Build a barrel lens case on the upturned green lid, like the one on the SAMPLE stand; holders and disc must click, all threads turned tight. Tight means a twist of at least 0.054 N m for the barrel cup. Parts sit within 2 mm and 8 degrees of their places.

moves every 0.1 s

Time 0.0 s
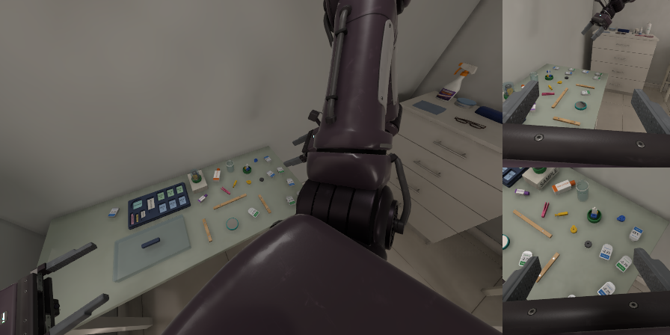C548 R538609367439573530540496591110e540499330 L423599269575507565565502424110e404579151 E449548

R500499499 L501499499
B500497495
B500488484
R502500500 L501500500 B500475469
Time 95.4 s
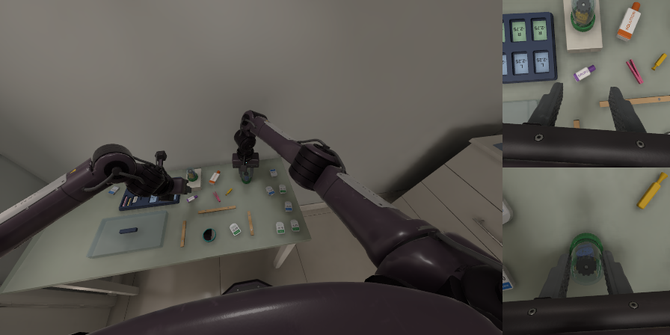C550 R495657370500600500400500497037e538574313 L436634334500590543600500501054e381575256 E491550

hold
hold
R503506497500501500500
R503501498500500500519
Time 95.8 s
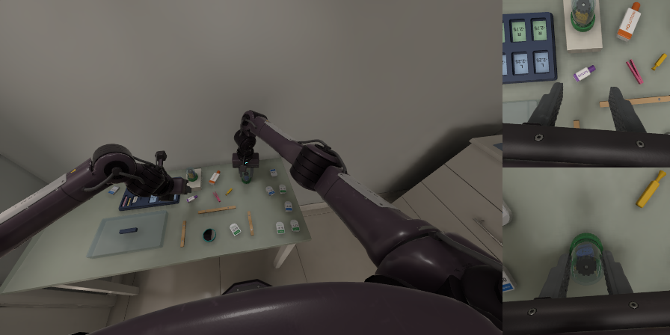C550 R495657370500600500400500498037e539574313 L436634334500590543600500501054e381575256 E491550

R502500498
R502500498
hold
hold
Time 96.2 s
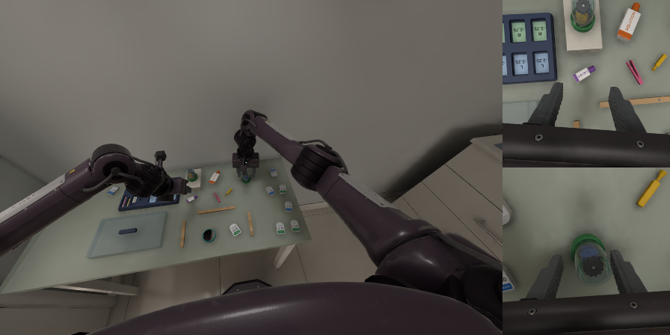C550 R495657369500600500400500498056e539574312 L436633334500590543600500500054e381575255 E491550

R502499498
R502498498
R501494498
R501488498e498490502
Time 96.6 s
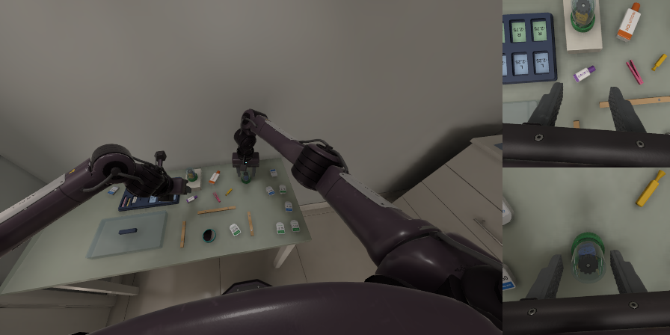C550 R495656369500600500400500498056e540574312 L436634334500590543600500501054e381575255 E491550

R501480498501499500500e502481506
R502474498501499500524e507474508
R504473495502498501500e519477509
R506474492504496502500e530484508
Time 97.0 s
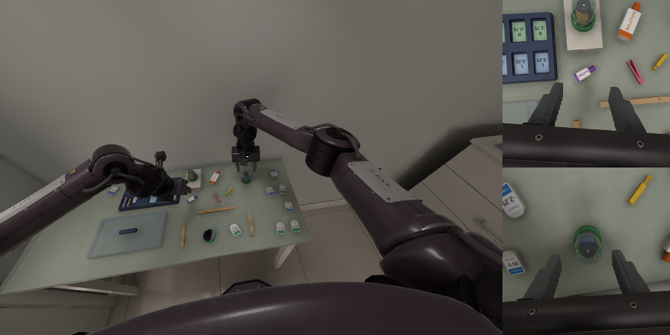C550 R496645368500600503400500495067e546565316 L436634333500590543600499501054e381575255 E491550

R507478489507494502500e538491504
R507480487510492503500e541491502
R507480486511491504500e540489500
R507481485511490504500e539487497
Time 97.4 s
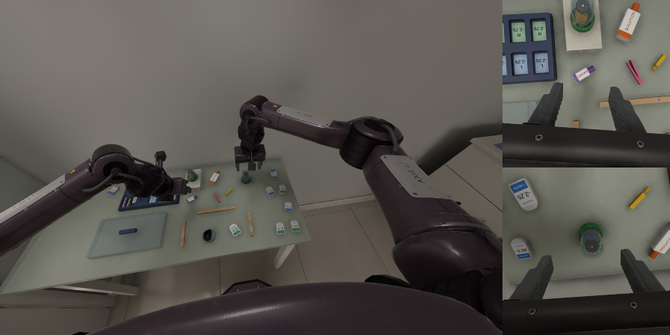C550 R498637363494598517402497482080e565561317 L436634334500590543600500501054e380575255 E491550

R506482485511490504500e533484496
R506483486510491503500e529483495
R505486489508493503500e522488495
R503491492505495502500
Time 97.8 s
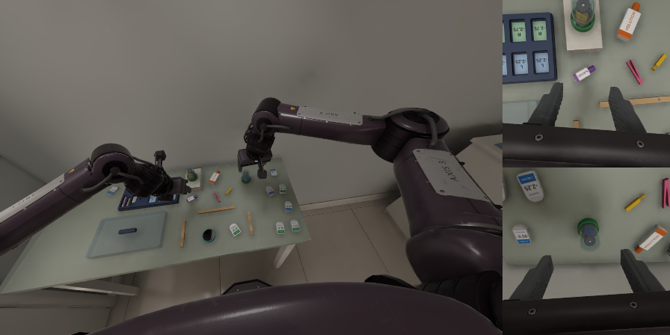C550 R500629358486594530405496470080e578553315 L436633334500590543600500501054e380574255 E491550

R502495496
R501497499501499501500
hold
R500500499500500500500
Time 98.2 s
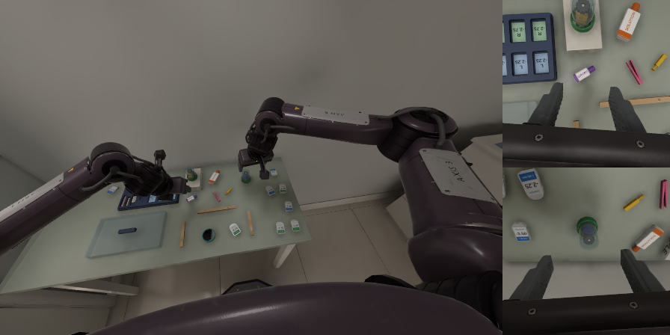C550 R501628358485594531405495468080e581552314 L436633334500590543600500501054e380574255 E491550

hold
hold
hold
hold
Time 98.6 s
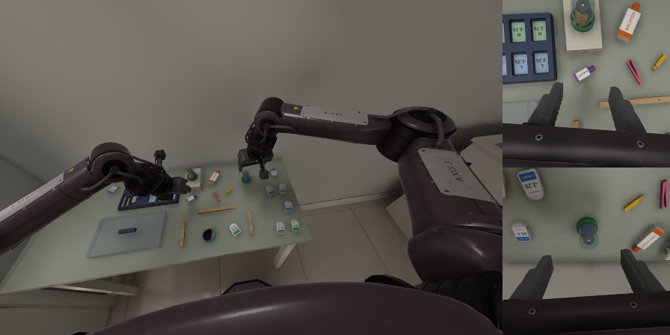C550 R501628358485594531405495469080e580552314 L436633334500590543600500501054e381574255 E491550

hold
hold
hold
hold
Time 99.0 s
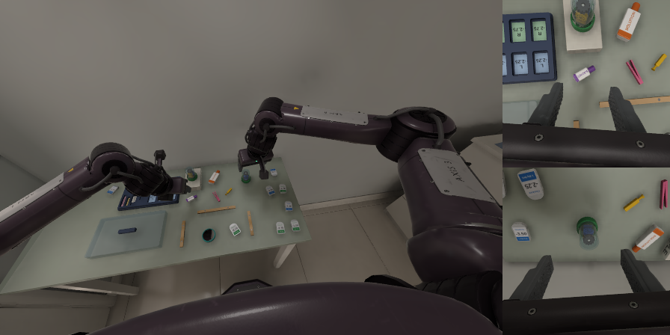C550 R501628358485594531405495469080e580552314 L436633334500590543600500501054e380574255 E491550

done
